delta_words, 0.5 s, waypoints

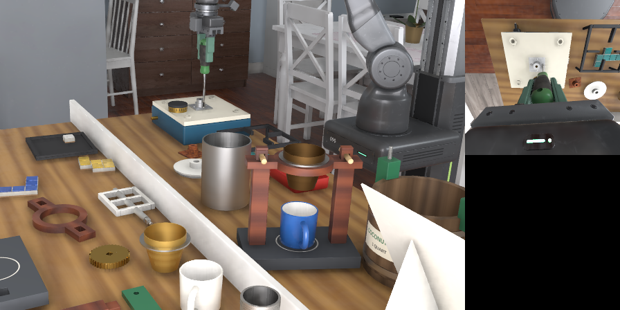R -64 393 1891, -1 100 0, 56 1 -83, 33. Base. Camera 1403, 1 34 94, 100 -4 0

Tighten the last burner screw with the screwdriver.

R right 1 down 3 near 2 cw 67 close 32 B500500500
